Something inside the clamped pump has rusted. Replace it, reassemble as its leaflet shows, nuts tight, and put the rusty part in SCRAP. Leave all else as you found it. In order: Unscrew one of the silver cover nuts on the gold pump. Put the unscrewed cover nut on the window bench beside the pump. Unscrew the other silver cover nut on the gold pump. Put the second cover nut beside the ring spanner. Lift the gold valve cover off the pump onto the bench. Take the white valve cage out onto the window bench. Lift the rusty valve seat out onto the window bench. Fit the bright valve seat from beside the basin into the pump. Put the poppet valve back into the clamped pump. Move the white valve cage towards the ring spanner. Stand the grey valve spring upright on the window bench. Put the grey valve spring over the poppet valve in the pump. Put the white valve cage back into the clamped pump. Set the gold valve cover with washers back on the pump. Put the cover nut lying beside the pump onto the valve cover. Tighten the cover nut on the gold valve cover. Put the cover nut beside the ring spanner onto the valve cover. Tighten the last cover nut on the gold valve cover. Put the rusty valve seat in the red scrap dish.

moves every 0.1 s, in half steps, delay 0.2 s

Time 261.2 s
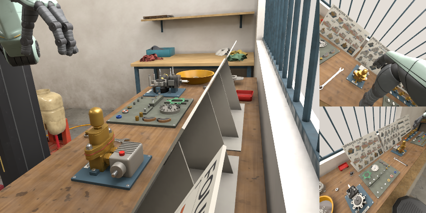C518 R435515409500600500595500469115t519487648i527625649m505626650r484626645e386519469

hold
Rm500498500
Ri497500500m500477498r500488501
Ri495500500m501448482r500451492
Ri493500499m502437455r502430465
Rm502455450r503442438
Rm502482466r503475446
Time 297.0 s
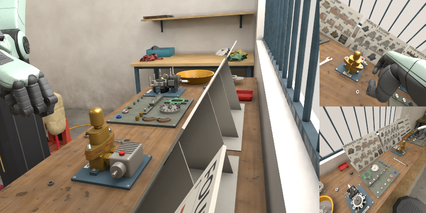C518 R433545382506599509594498467009t522537628i524576631m508552590r487548579e382515462

R550482546476512515500
R555496546473514514500
R555502546473514514500
R553500547474514516500
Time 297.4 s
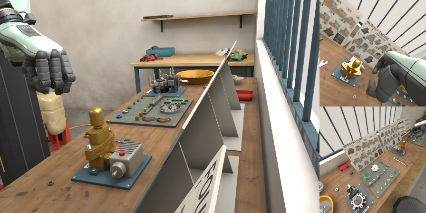C518 R443539391496599491591500458009t522537628i524576631m508552590r487548579e387522475

R553500547474514516500
R553504547471512515500
R553506547471512515500
R550516544473512514500
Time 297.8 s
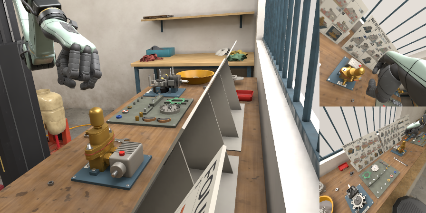C518 R454539400483594472586500448009t522537628i524576631m508552590r487548579e393527488

R545536539477512512500
R534562529482508510500
R518584516489504505500
R505594507
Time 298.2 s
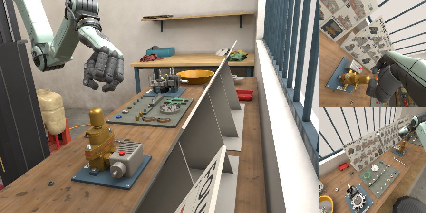C518 R464547408471586458581498441009t522537628i524576631m508552590r487548579e395530499

R501590502
R499574498
R497552499
R498534501
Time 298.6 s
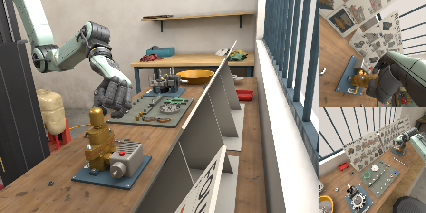C518 R464565409470585457580498440009t522537628i524576631m508552590r487548579e391532503

R498526501
R498520501
R499510498500500500500
hold
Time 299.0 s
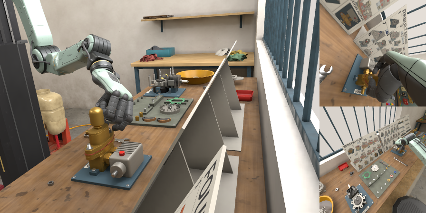C518 R464572409470585457580498441009t522537628i524576631m508552590r487548579e390532504

hold
hold
Rt500503500i500496499
Rt500504500i501494500
Rt500504500
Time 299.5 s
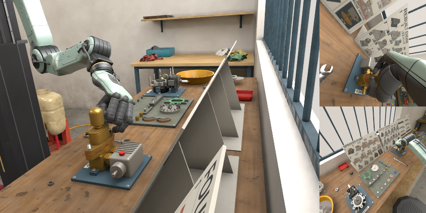C518 R464572409470585457580498440007t522537628i524575631m508552590r487548579e390532504

Ri501495500
Rt500497500i500495500
Ri500495500
Rt500502499i500497498
